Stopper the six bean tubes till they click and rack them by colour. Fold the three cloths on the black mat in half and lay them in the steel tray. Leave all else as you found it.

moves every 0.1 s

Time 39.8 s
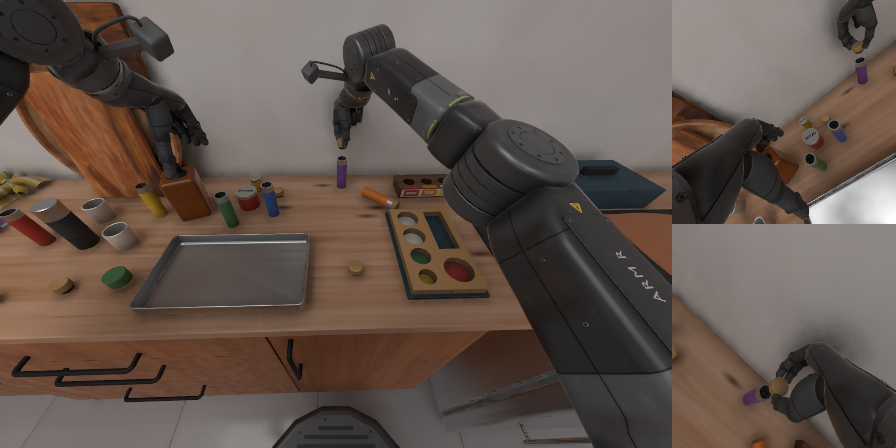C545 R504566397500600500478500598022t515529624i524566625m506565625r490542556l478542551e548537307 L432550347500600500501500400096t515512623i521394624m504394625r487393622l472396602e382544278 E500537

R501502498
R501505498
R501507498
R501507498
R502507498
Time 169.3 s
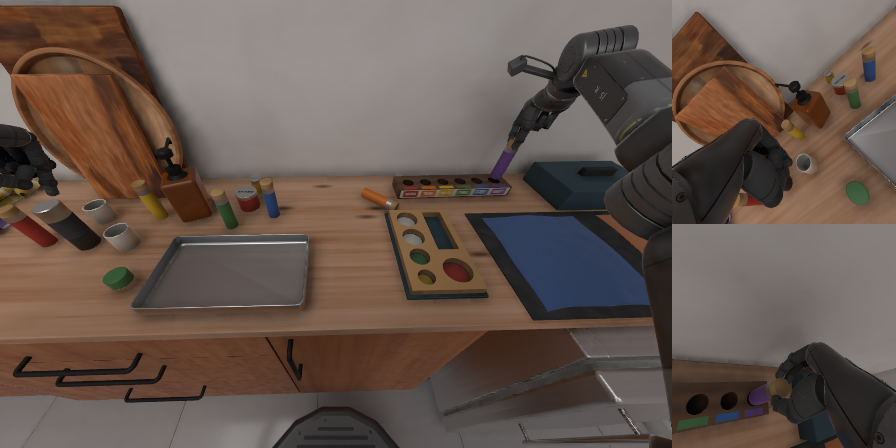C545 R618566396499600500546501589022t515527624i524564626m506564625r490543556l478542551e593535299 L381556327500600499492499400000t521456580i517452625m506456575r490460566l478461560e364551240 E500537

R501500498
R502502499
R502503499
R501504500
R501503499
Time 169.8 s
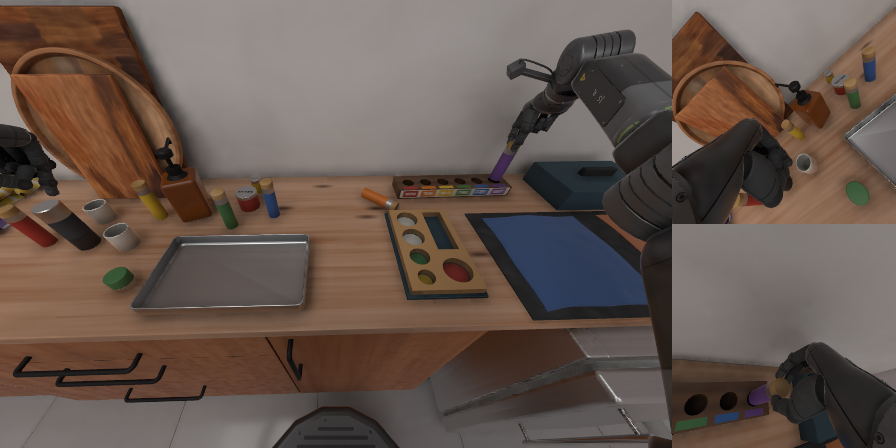C545 R618567396499600500546501589022t515527624i524564626m506564625r490543556l478542551e593535299 L380556327500600499492499400000t521456580i517452625m506456575r490460566l478461560e364551240 E500537

R501503499
hold
Ri499491497
hold
hold
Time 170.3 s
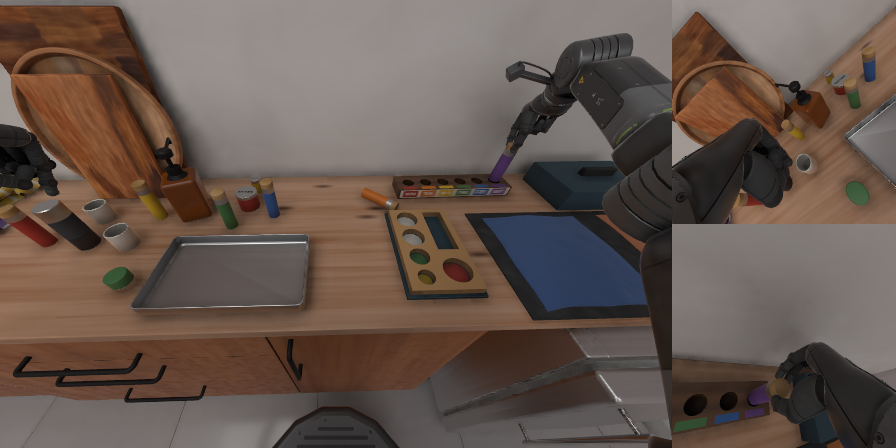C545 R618568396499600500546501589022t515527624i524563625m506564625r490543556l478542551e593536299 L381556327500600499492499400000t521456580i517452625m506456575r490460566l478461560e364551240 E500537

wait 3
R500499498
hold
R500498498
R500498498
hold
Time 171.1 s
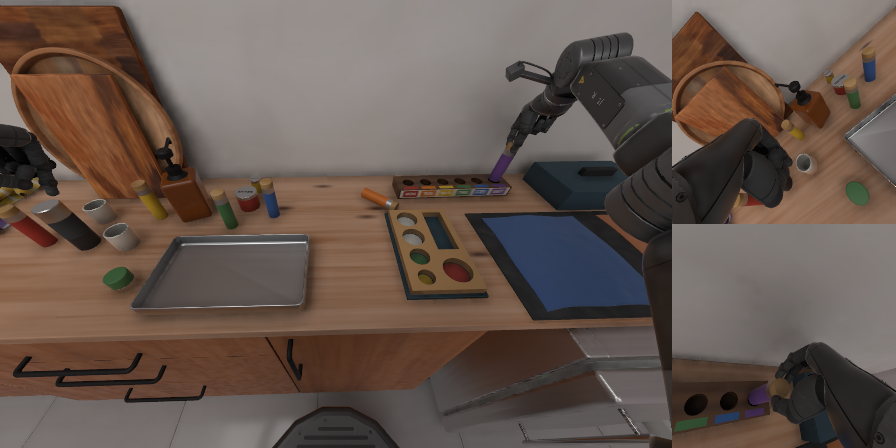C545 R618568396499600500546501589022t515527624i524563625m506564625r490543556l478542551e594536299 L380556327500600499492499400000t521456580i517452625m506456575r490460566l478461560e364551240 E500537

hold
hold
R501501498
R501502498
R501503498
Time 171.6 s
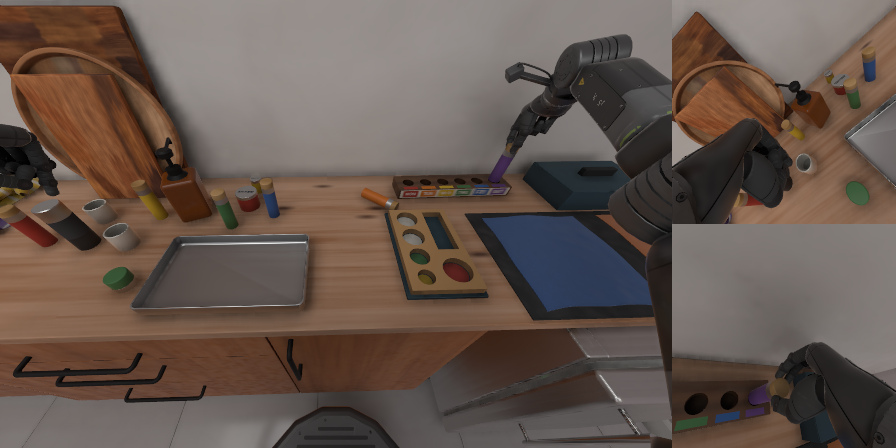C545 R618569396499600500546501589022t515527624i524563625m506564625r490543556l478542551e595536298 L381556327500600499492499400000t521456580i517452625m506456575r490460566l478461560e364551240 E500537

R501503498
R501503498
R500503498t503514496
hold
hold
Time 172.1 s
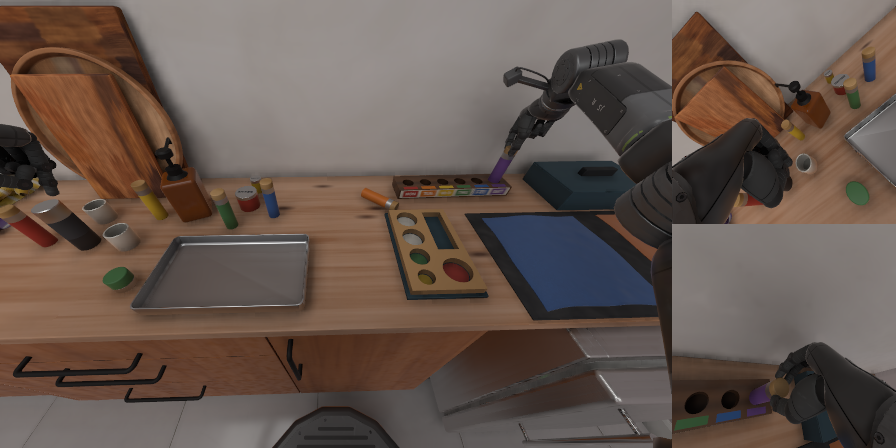C545 R618570396499600500546501589022t516526624i524563625m506563625r490543556l478542551e596537298 L380556327500600499492499400000t521456580i517452625m506456575r490460566l478461560e364551240 E500537

R501499499
hold
hold
hold
R500502498
R500504498
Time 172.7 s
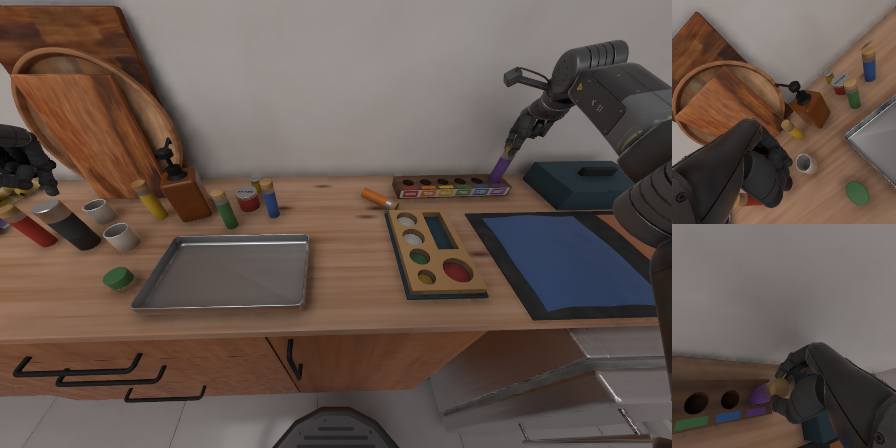C545 R618571396499600500546501589022t516526624i524563625m506563625r490543556l478542551e597537298 L381556327500600499492499400000t521456580i517452625m506456575r490460566l478461560e364551240 E500537

R501506498
R501506499t501514496
R501506499
R500505499
R500504498
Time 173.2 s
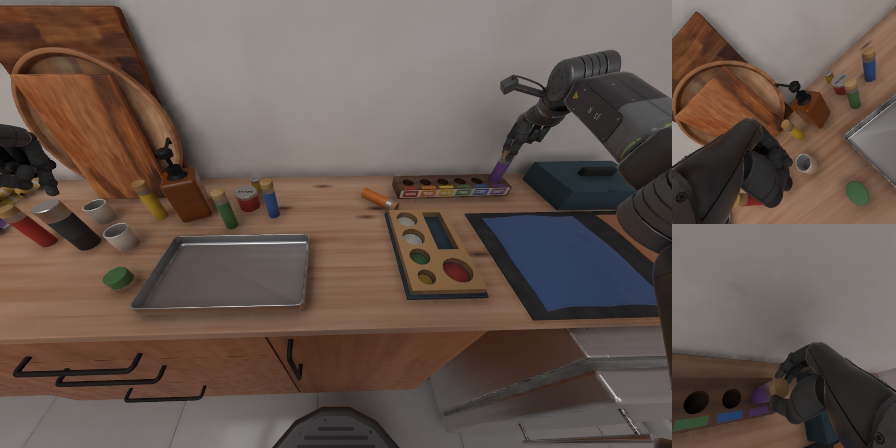C545 R618574396499600500546501589022t516526624i524563625m506563625r490543556l478542551e598539297 L380556327500600499492499400000t521456580i517452625m506456575r490460566l478461560e364551240 E500537

R500503498
hold
R501500499
hold
hold
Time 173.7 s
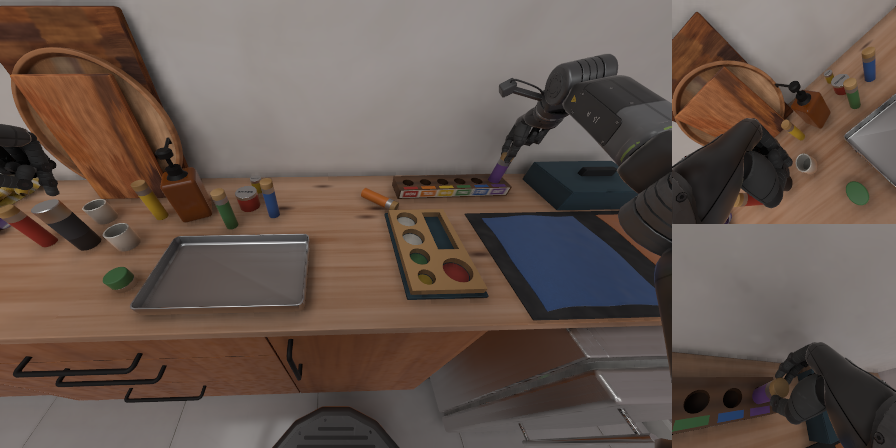C545 R618575396499600500546501589022t516526624i524563625m506563625r490543556l478542551e599539297 L380556327500600499492499400000t521456580i517452625m506456575r490460566l478461560e364551240 E500537

hold
R501500499
R501502499
hold
hold
hold
Rt500514497
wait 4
R501501499t500508498i499496499m500497499
R501500499t500501500i500499500m500499500
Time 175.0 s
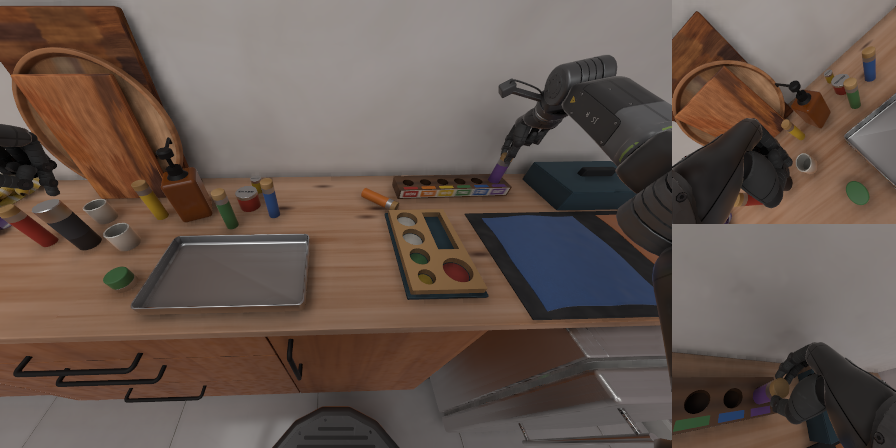C545 R618575396499600500546500589023t515525624i524563625m506563625r490543556l478542551e599539297 L381556327500600499492499400000t521456580i517452625m506456575r490460566l478461560e364551241 E500537

Rt500499500i500501500m500501500
Rt500499500i500502500m500502500
Rt500499500i500502500m500503500
R501499498t500498500i500503500m500503500
R501497498t500493500i500509500m500509500r500499502l500499501
Ri500509500r500498506l501498505
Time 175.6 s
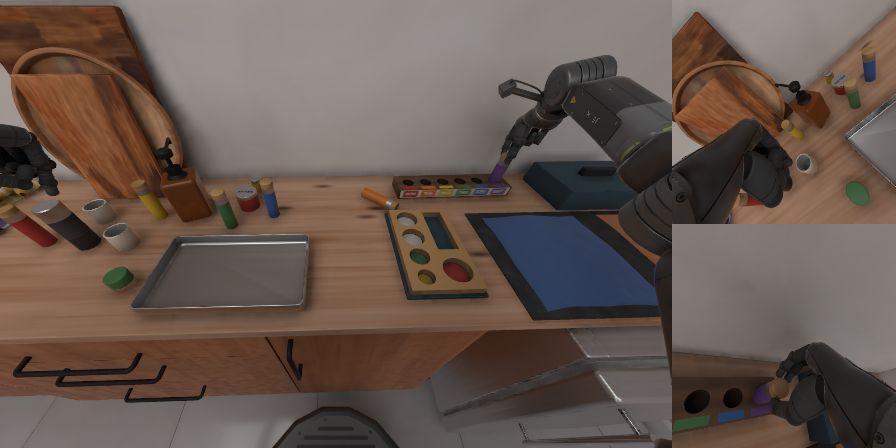C545 R618575396499600500546501589033t515521624i524569625m506569625r490543556l478542551e599539297 L381556327500600499492499400000t521456580i517452625m506456575r490460566l478461560e364551240 E500537

Rt500496500m500506500r500499504l500499504
R500498499t500501500r501497504l501498504
Rt500501500r500498504l501498503
Rl501499503
Rr500500502
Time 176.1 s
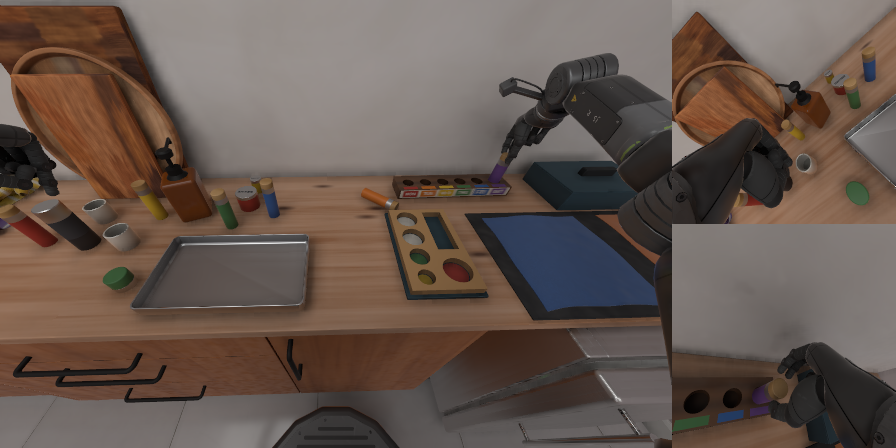C545 R618575396499600500546501589042t515518624i524575625m506575625r490539564l479538558e599539297 L381556327500600499492499400000t521456580i517452625m506456575r490460566l478461560e364551240 E500537

R500497499r500500502l500500501
R500492499l500500501
R500487499r500501501
R500483498r500501501
R497483497
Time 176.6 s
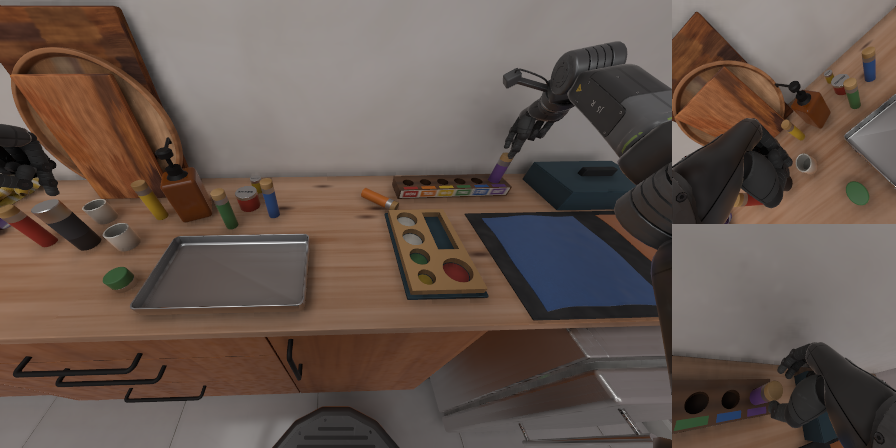C545 R618570396499600500546501589042t515518624i524575625m506575625r490540566l478539559e597537298 L381556327500600499492499400000t521456580i517452625m506456575r490460566l478461560e364551240 E500537

R494486496
R486488494500499500500
R476489490500497500500e517489486
R466490486500496500500 Le499500499
R459493483500495500500
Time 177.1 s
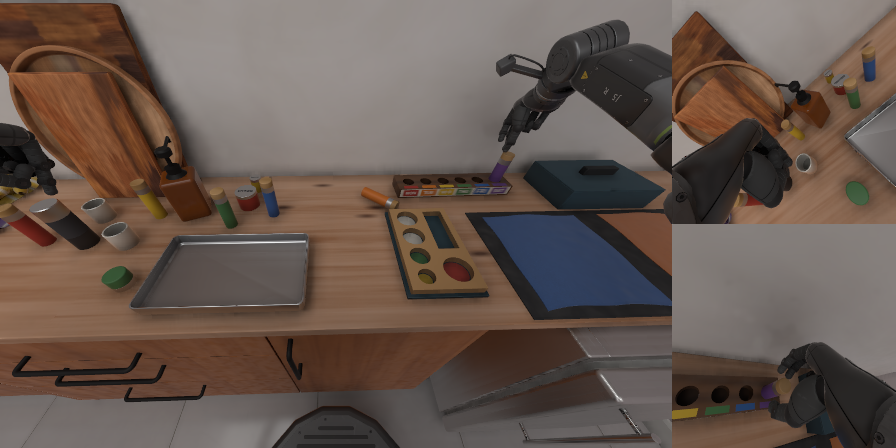C545 R607565392500600500543500590042t515518624i524575625m506575625r490540566l478539559e602532293 L380556327500600499492499400000t521456580i517452625m506456575r490460566l478461560e364551240 E500537

R455494484500495500500
R456498485500495500500
R458499488500494501500
R460499489500494501500
R459499489499494501500
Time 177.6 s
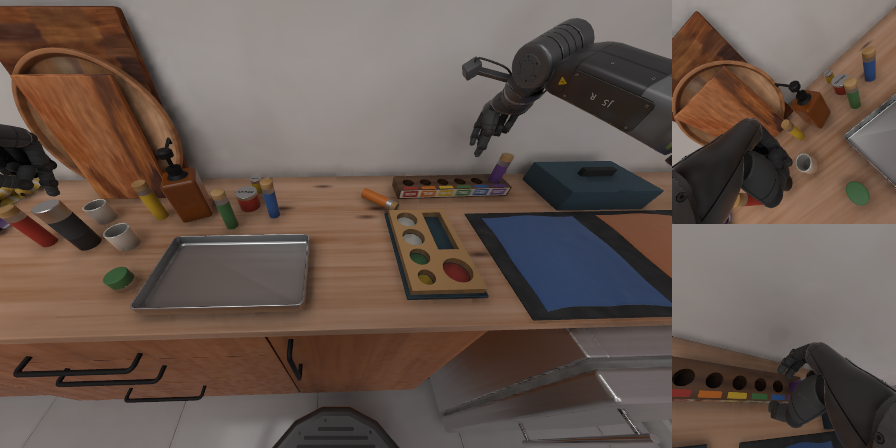C545 R586564386500600500534500594042t515518624i524575625m506575625r490540566l478539559e606530289 L380556327500600499492499400000t521456580i517452625m506456575r490460566l478461560e364551241 E500537

R459499488499494500500
R458499488500493500500
R459499489500493500500
R459499489500493501500
R458499489500493501500
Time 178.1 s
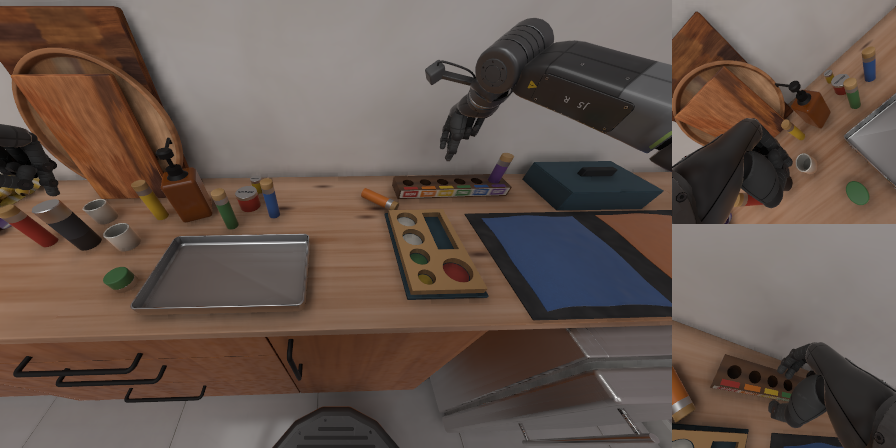C545 R566564381500600500524500597042t515518624i524575625m506575625r490540566l478539559e603528290 L381556327500600499492499400000t521456580i517452625m506456575r490460566l478461560e364551241 E500537

R458499489500492500500
R458499490500492500500
R458499490500492500500
R458500490500493501500
R458500490500492501500
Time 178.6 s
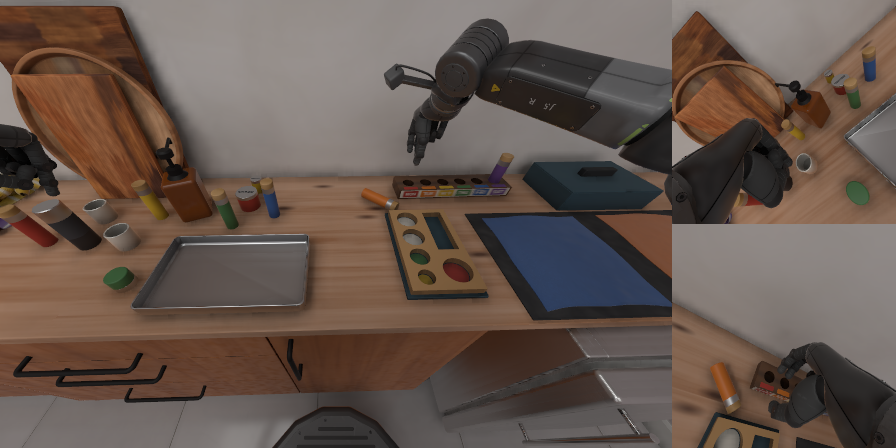C545 R545564376500600500511500599042t515518624i524575625m506575625r490540566l478539559e598527294 L381556327500600499492499400000t521456580i517452625m506456575r490460566l478461560e364551241 E500537

R458499490500492500500
R458499491500492500500
R458499491500492500500
R458500491500492501500
R458500491500493501500e477495508
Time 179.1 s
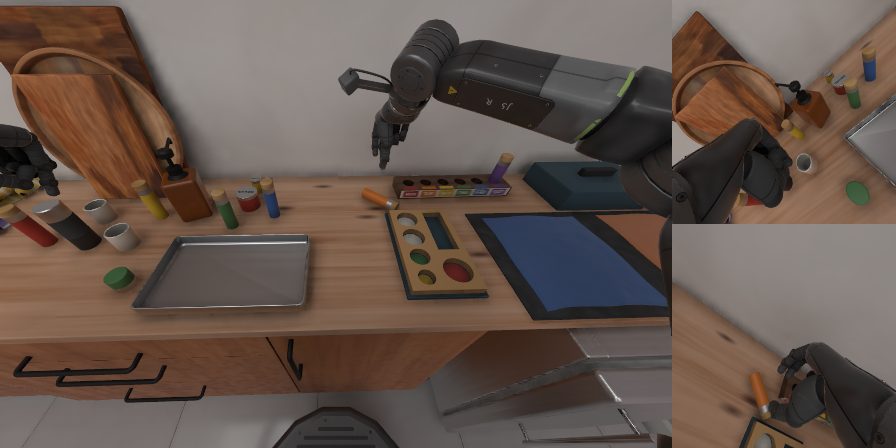C545 R524565372500600500498500600042t515518624i524575625m506575625r490540566l478539559e589525298 L381556327500600499492499400000t521456580i517452625m506456575r490460566l478461560e364551241 E500537

R459500492500493500500
R458499493500492500500
R458499493500492500500
R458499493500493500500
R459500493500493500500
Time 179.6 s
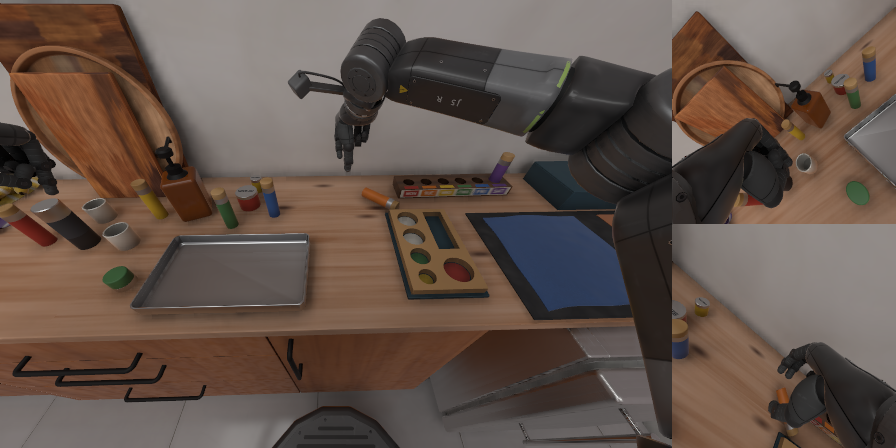C545 R503564368500600499485501599042t515518624i524575625m506575625r490540566l478539559e576524302 L381556327500600499492499400000t521456580i517452625m506456575r490460566l478461560e365551241 E500537

R459500494500493501500
R459500494500493501500
R459499495500494500500
R459499495501494500500
R460500496501495500500
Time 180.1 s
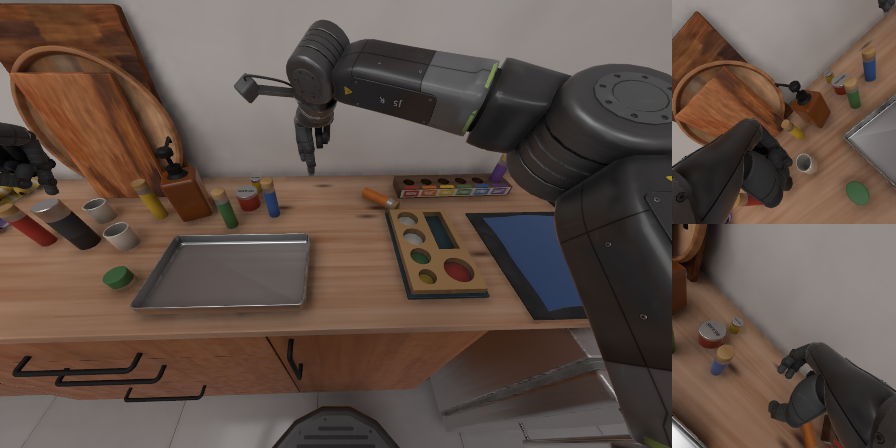C545 R483565366500600500475500597042t515518624i524575625m506575625r490540566l478539559e560524304 L381556327500600499492499400000t521456580i517452625m506456575r490460566l478461560e365551241 E500537

R462500496500495501500
R463500497500495501500
R464502498500496501500
R465506498501496500500
R468509498501497500500
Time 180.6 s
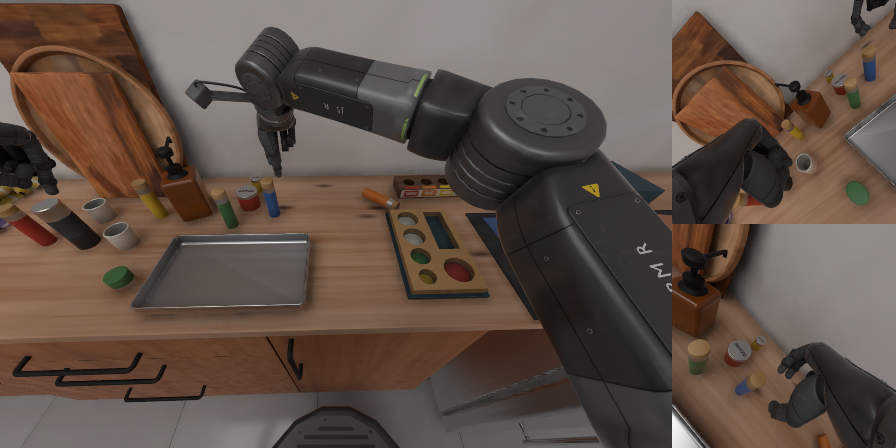C545 R464567365500600499467501595042t515518624i524575625m506575625r490540566l478539559e544527304 L381556327500600499492499400000t521456580i517452625m506456575r490460566l478461560e365551241 E500537

R475511498501497500500
R483512499
R492511499
R497511499
R500512498
